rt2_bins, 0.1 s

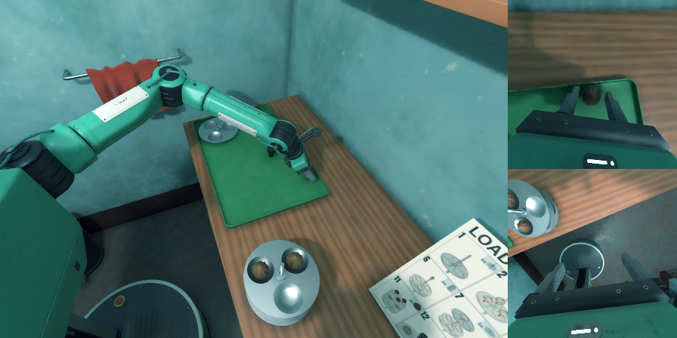R 451 -218 302, 0 0 -100, 0 -100 0, 110. L 781 355 35, 52 -4 -85, -8 -100 0, 50. Base. Camera 517 -195 706, 7 66 -74, 99 -16 -4

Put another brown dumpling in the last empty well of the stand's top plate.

0 128 128 128 128 128 128 0 128 128 127 128 128 128 139 128 128 128
